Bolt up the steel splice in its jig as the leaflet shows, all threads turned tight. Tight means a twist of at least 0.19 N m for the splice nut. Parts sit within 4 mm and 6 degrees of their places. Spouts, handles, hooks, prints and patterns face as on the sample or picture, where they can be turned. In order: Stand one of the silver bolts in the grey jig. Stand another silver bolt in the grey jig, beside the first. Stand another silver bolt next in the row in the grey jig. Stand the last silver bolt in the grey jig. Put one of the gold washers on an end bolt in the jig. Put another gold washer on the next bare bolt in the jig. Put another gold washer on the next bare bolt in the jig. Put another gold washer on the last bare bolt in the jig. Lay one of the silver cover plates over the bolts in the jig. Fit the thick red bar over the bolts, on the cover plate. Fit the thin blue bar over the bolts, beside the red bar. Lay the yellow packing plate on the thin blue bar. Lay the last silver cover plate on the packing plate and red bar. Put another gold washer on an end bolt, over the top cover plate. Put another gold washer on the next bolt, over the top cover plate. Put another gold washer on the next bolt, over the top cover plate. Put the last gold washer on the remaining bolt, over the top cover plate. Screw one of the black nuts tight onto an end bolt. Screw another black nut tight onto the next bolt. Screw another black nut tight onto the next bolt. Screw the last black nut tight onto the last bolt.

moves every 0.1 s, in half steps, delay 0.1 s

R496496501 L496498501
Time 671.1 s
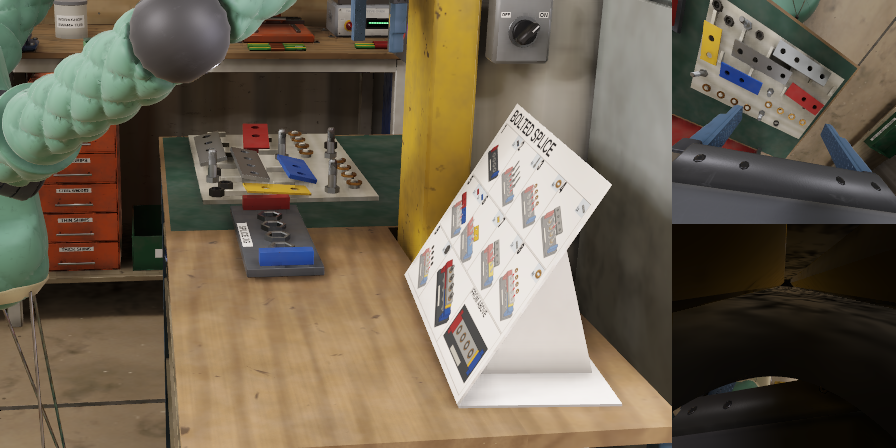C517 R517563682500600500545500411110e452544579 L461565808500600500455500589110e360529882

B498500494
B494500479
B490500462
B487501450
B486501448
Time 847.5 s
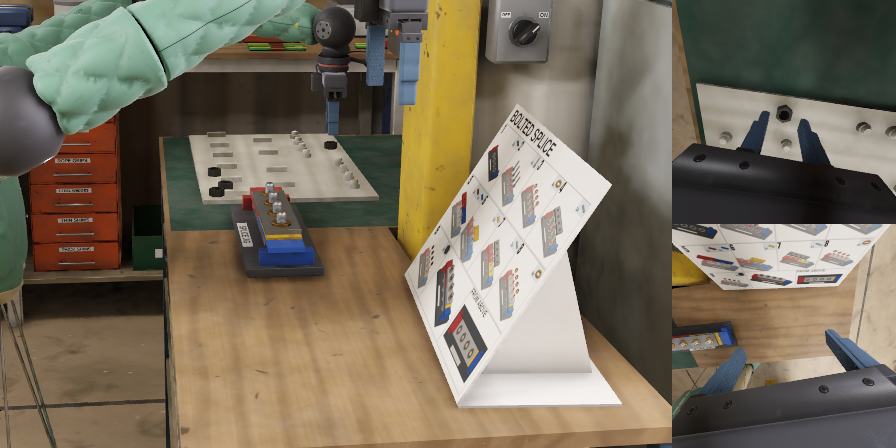C517 R517563585500600500528500404110e411564544 L501634830500600500510500400040e389575891

L498522500e512510496
hold
hold
hold
L498498502500500500460
hold
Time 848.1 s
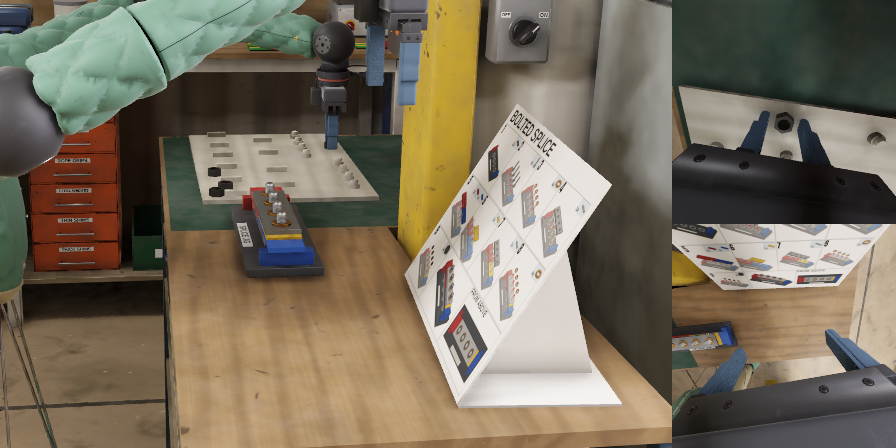C517 R517563584500600500528500404110e411564544 L501640830500600500510500401040e390576891

hold
hold
hold
hold
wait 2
L496472490500496500500
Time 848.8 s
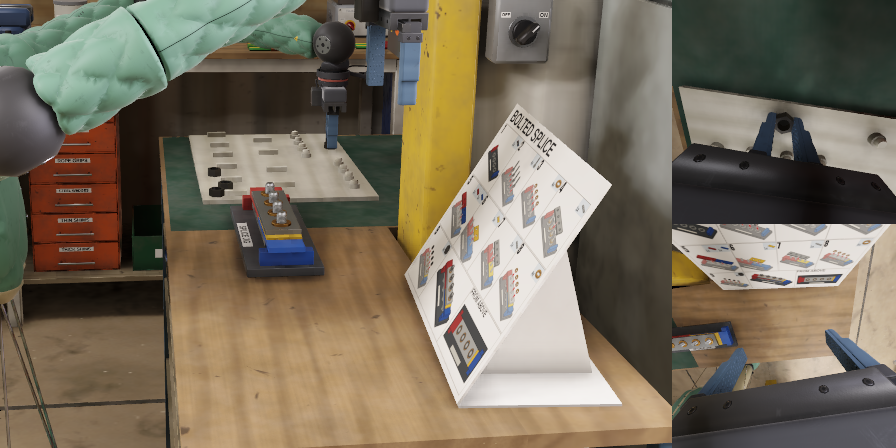C517 R517563585500600500528500404110e411564544 L501640830500600500510500401023e390576891

L494450474500494500500
L491448438500486500500
L486466408500480500500
L486480390500476500500e551476459
L486486388498474500500e553476455
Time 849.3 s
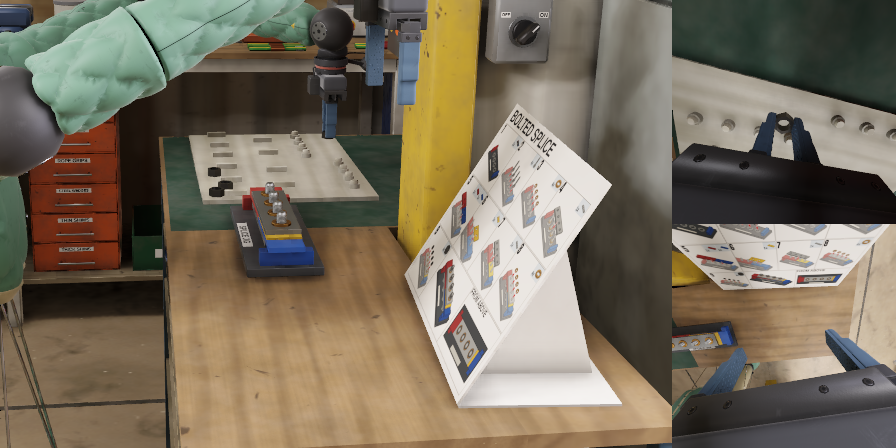C517 R517563584500600500528500404110e411564544 L499631815500600501522501402023e393571888

L486486388498474500500e555476451
L484486388500474500500
L484486388500474500500
L486486388498474500500
L486486388498476500500e557476437
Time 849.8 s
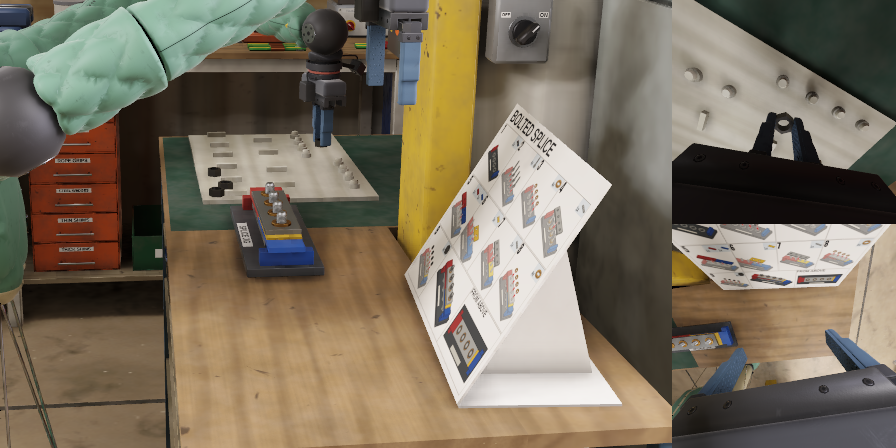C517 R517563585500600500528500404110e411564544 L496628785500600501545501411023e405564876

L486486388500476498500
L484486388500474498500
L484486386498474500500
L486486388498474500500
L486486390500474500500
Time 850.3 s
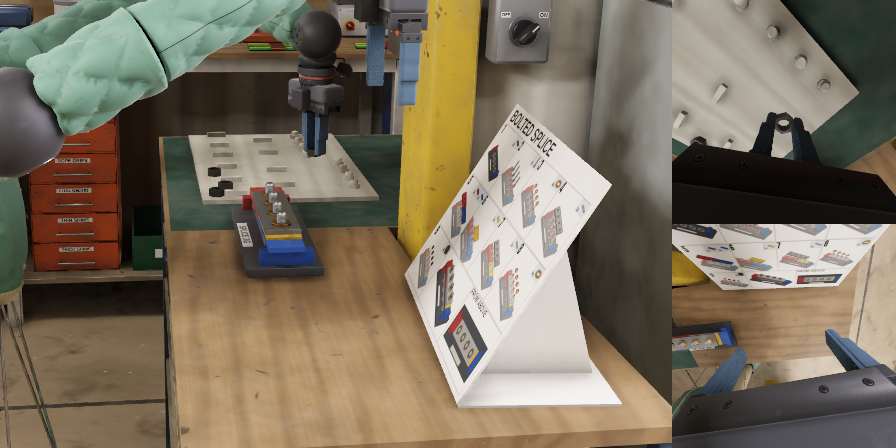C517 R517563584500600500528500404110e411564544 L493625755500600500564500423023e418556860

L484486390500474500500e550474413
L484486390500476500500e548474409
L486486390498476500500e546480407
L486488390498474500500
L486486388500474498500
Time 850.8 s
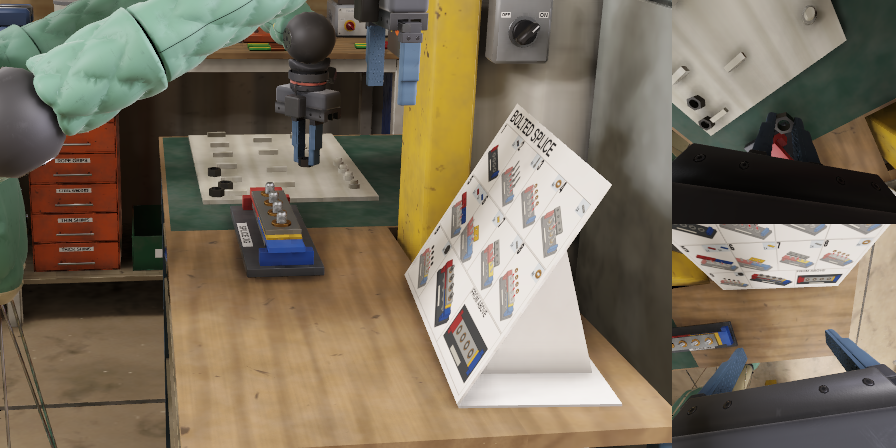C517 R517563584500600500528500404110e411564544 L490622725500600500581500441023e430548838

L486486390500476498500
L484486388500474500500
L484486386498474500500
L486484388498474498500
L486484388500474498500
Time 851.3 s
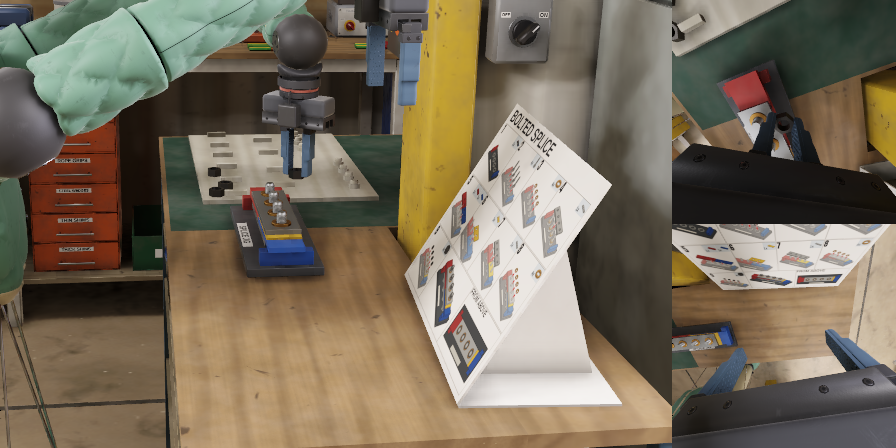C517 R517563584500600500528500404110e411564544 L486619695500600501592500461023e437542813

L484486390500476500500
L484488388498476500500
L486488392498474500500
L486490398500476498500
L487502424500482498500
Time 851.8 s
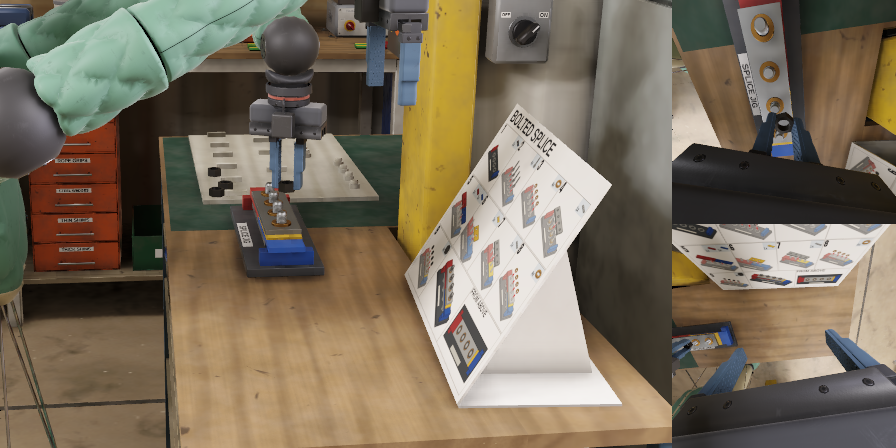C517 R517563584500600500528500404110e411564544 L483617665500600501599501484023e440538785

L491512454498490500500
L498508482498496500500
hold
hold
hold
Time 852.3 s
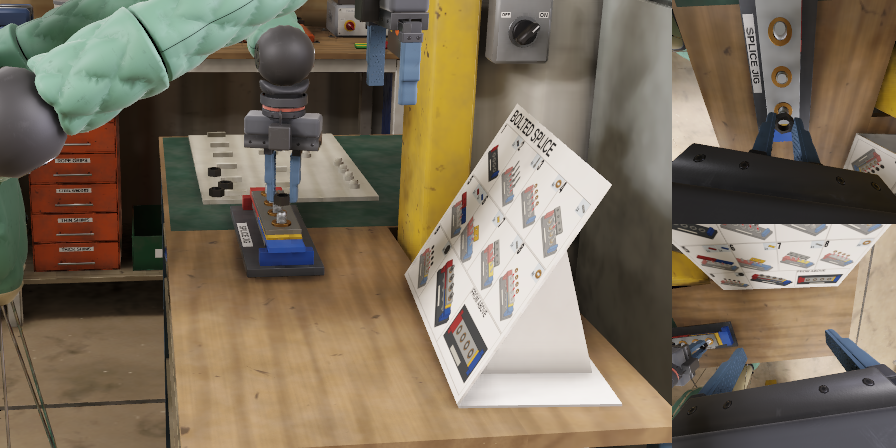C517 R517563585500600500528500404110e412563544 L482619656500600500600500490023e441539774

hold
hold
L496498502500496500500
L496498502500492500500
L496496502500490500500
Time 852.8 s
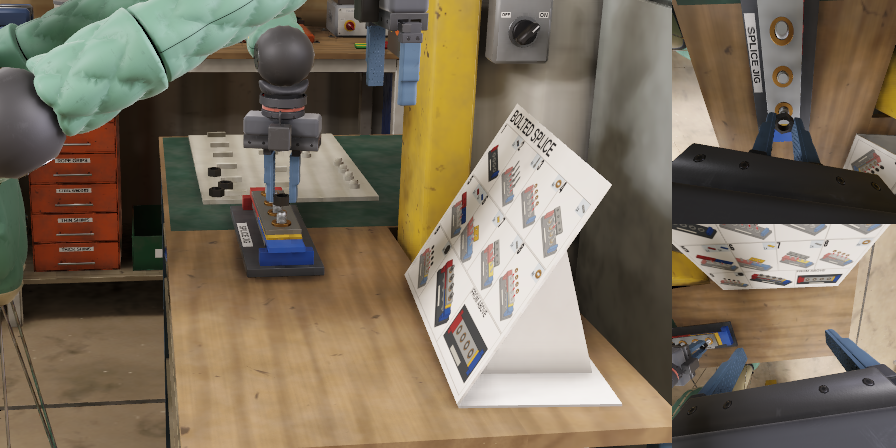C517 R517563584500600500528500404110e411563544 L482619656500600501600500492023e441539774

L498496502500490500500
L498500502500492500500
L498504502
L496510502500498500500
L496514502
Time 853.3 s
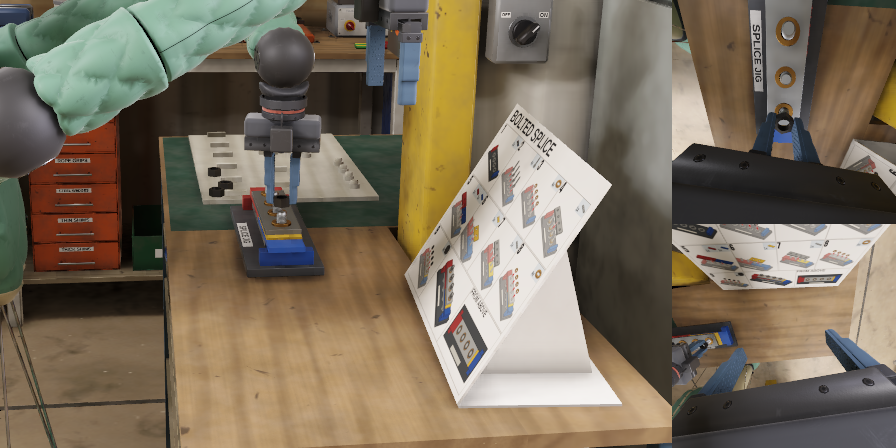C517 R517563584500600500528500404110e412563544 L482620656500600501600500498023e440538774

L498518502
L498518500
L496510500
L496502500
hold
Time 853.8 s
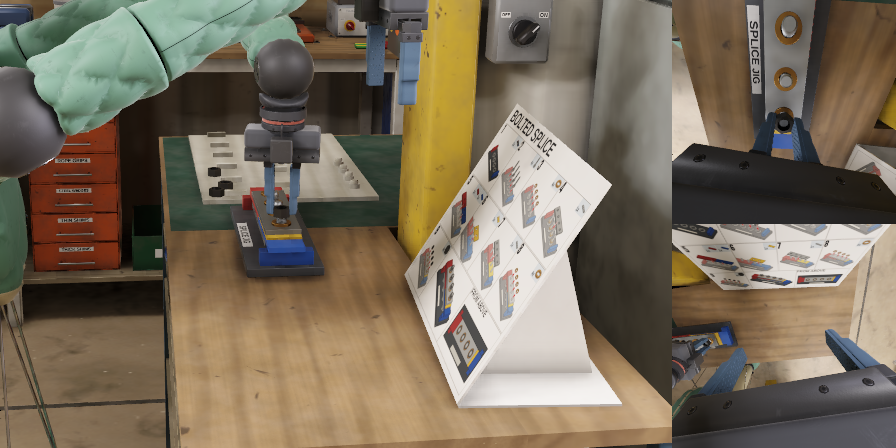C517 R517563585500600500528500404110e412563544 L482624657500600501600500499023e441539773

hold
L498502500500544500500
L498502500500590500500
L498502500498612500500
L498502500498614500500
L496502500500612500500
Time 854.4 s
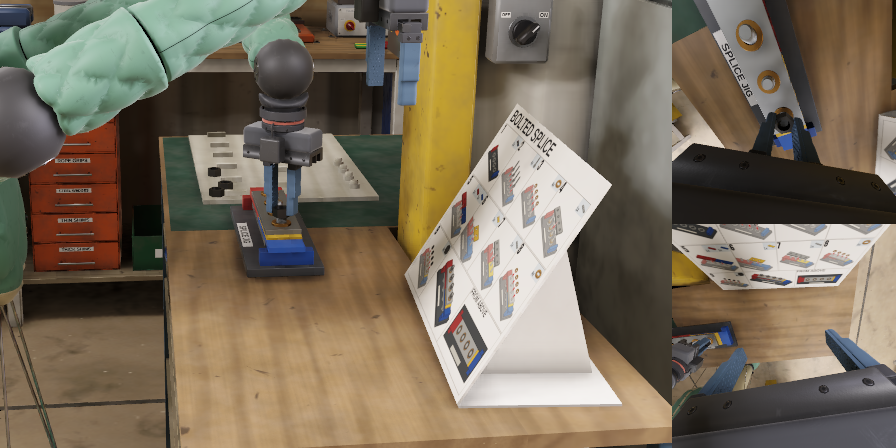C517 R517563584500600500528500404110e412563544 L482624656500600501586500450023e445546776

L496502500500612500500
L496502500500614500500
L496502500500612500500
L496500500500614500500
L496500500500614502500
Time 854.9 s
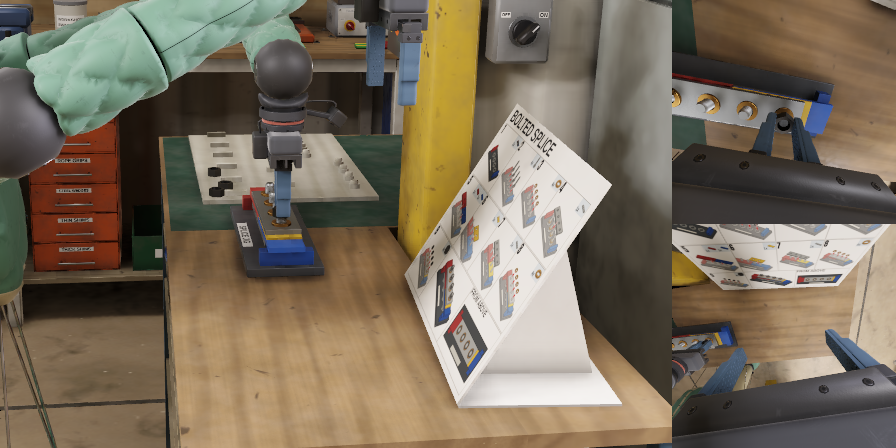C517 R517563584500600500528500404110e411564544 L483624656501600500503500400023e450558779

L496500500500614502500
L496500500500612500500
L496500500500616500500
L496500502500614500500
L496500502500612502500
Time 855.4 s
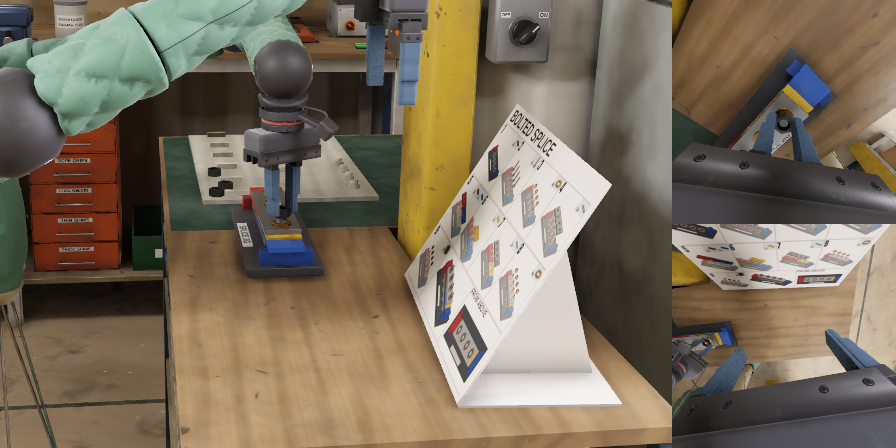C517 R517563584500600500528500404110e411563544 L482624656501600500416501446023e453568780

L496500502500612502500
L496500502500614500500
L496500502500614500500
L496500502500614500500
L496500502500614500500
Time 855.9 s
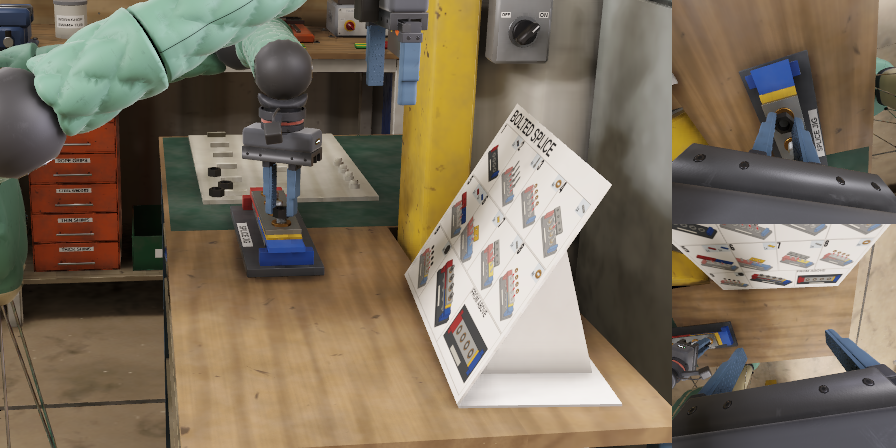C517 R517563584500600500528500404110e411563544 L482624656500600500410500543023e455576780

L496500502500614500500
L498500502500612500500
L498498502500612500500
L498498502500614500500
L498498502500614500500
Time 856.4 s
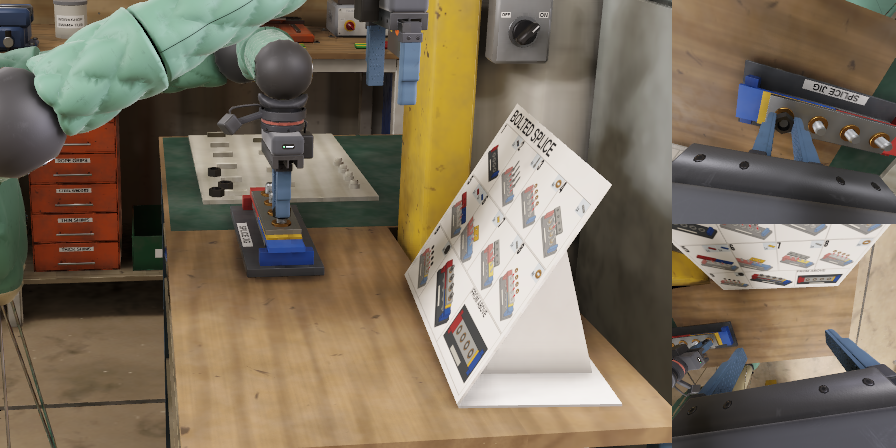C517 R517563585500600500528500404110e411563544 L482624656500600500490500599023e456582780

L498498502500612500500
L498498502500612500500
L498498502500602500500
L498498502500566500500
hold
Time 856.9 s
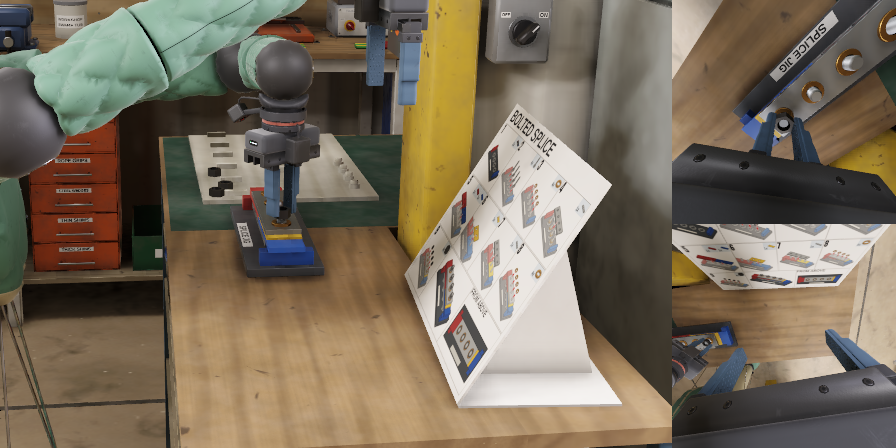C517 R517563584500600500528500404110e411563544 L482624656500600500578500562023e457587779

hold
hold
L498498500500500500513
hold
hold
hold
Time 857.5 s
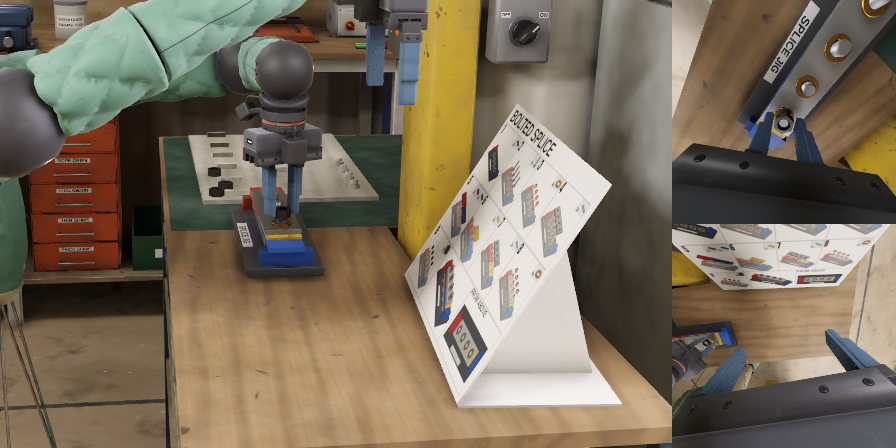C517 R517563584500600500528500404110e411564544 L482624656499600500585500553036e457587779

L496496502500476498500
L496496502500434498500
L496496502500402500500
L498496502500392500500
L498498502500390500500
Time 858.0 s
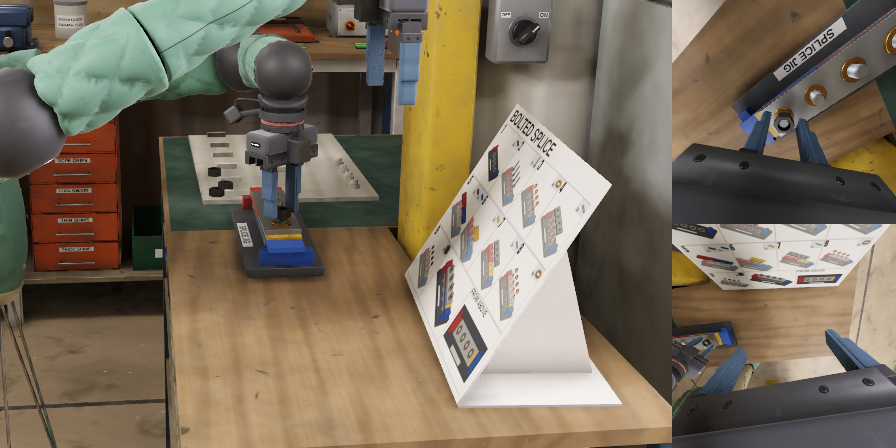C517 R517563584500600500528500404110e411563544 L482624656500600500557500582036e457585779

L498498500500390500500
L498496500500388500500
L496496500498392500500
L496496502498388500500
L498496502500388500500
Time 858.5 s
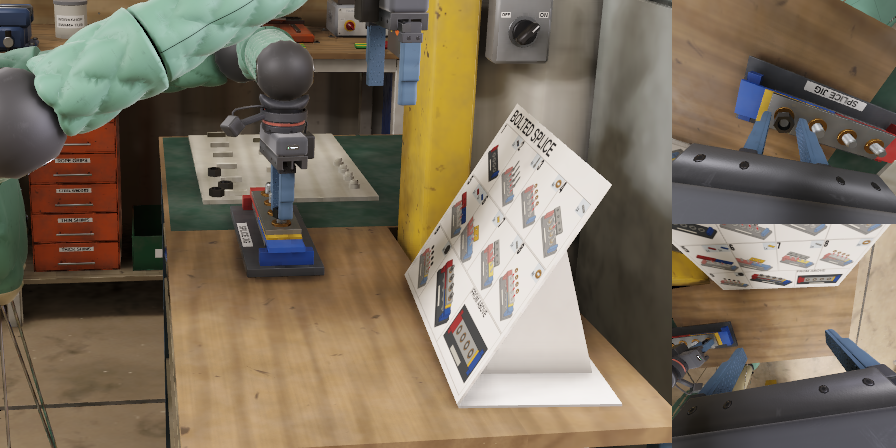C517 R517563584500600500528500404110e411563544 L482624656499600500462500592036e456581780

L498496500500390500500
L496498500500390500500
L498496502500392500500
L498496502500388498500
L498496502500390500500e494474488
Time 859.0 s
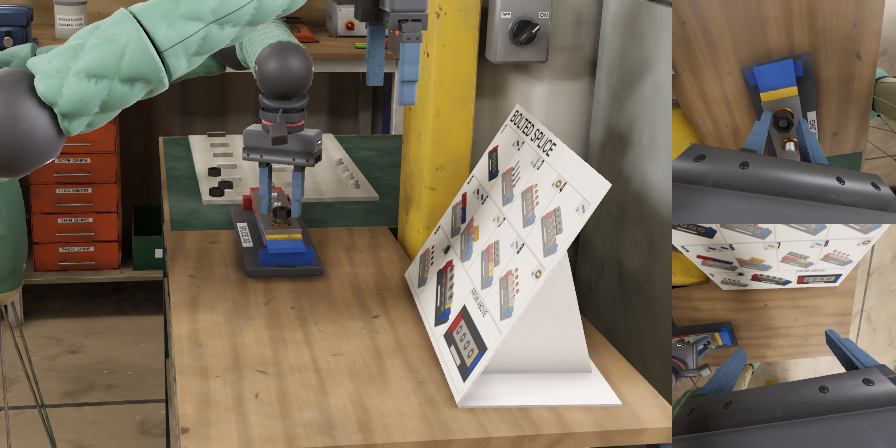C517 R517563584500600500528500404110e411564544 L482624656500600499401500516036e455575780

L498496502500390500500
L498496502500390500500
L496496500500388500500
L498498502500388500500
L498496502500392498500
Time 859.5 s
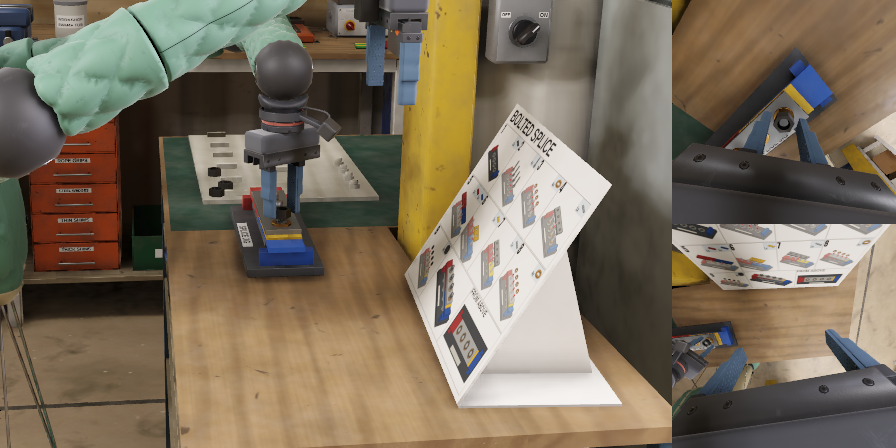C517 R517563584500600500528500404110e411563544 L482624656500600500434500425036e452566780

L498496502500390498500
L496496500500388500500
L498498500500388500500
L498496500500390500500
L496496502500388500500
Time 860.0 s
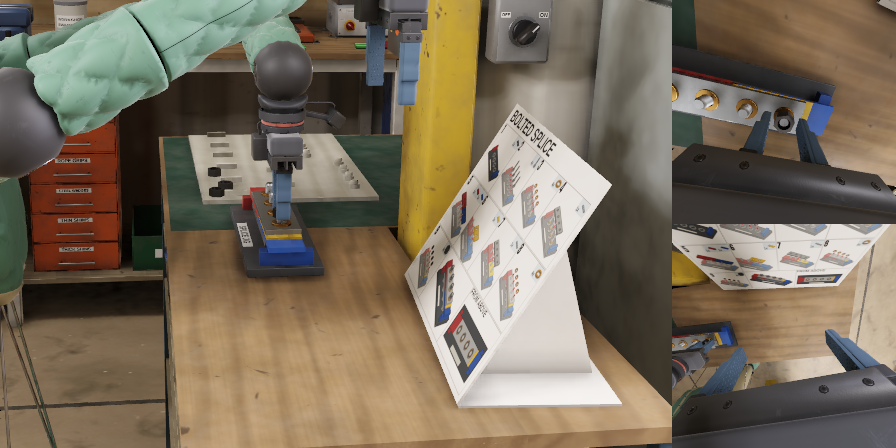C517 R517563584500600500528500404110e411563544 L482624656501600500527500404036e449556778

L496496502500390500500
L498498502500416500500
L498496502500456500500
L498496502
hold
